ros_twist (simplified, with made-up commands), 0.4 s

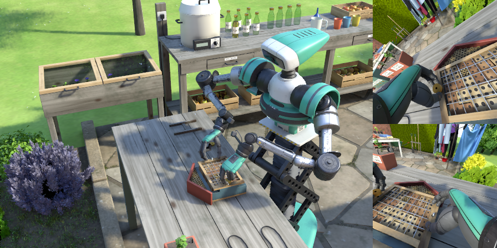R 425 -90 97, 22 46 -86, 95 -30 8, 51, tips 16 14 125, 24 80 125, 6 80 125, -10 40 66, -21 39 60. L 482 103 107, 0 -1 -100, -100 8 0, 20, tips 16 -28 124, 24 -64 125, 6 -63 125, -10 -43 56, -22 -42 51. Base. Camera 1414 1174 1263, -48 -71 -52, -82 57 -4

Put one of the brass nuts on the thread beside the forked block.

right_twist: {linear: {x: 0.000, y: 0.000, z: 0.000}, angular: {x: 0.00, y: 0.00, z: 0.00}}
right_gripper: {position: 0.055}
right_thumb: {thumb_x: -0.003, thumb_y: 0.000, thumb_z: 0.001}
right_index: {index_x: 0.000, index_y: 0.000, index_z: 0.000}
right_middle: {middle_x: 0.000, middle_y: 0.000, middle_z: 0.000}
right_ring: {ring_x: 0.000, ring_y: 0.000, ring_z: 0.000}
right_little: {little_x: 0.000, little_y: 0.000, little_z: 0.000}
left_twist: {linear: {x: -0.001, y: 0.001, z: -0.011}, angular: {x: 0.00, y: 0.00, z: -0.26}}
left_gripper: {position: 0.005}
left_thumb: {thumb_x: 0.000, thumb_y: 0.000, thumb_z: 0.000}
left_index: {index_x: 0.000, index_y: 0.000, index_z: 0.000}
left_middle: {middle_x: 0.000, middle_y: 0.000, middle_z: 0.000}
left_ring: {ring_x: 0.000, ring_y: 0.000, ring_z: 0.000}
left_little: {little_x: 0.000, little_y: 0.000, little_z: 0.000}
cmd_vel: {linear: {x: 0.000, y: 0.000}, angular: {z: 0.000}}
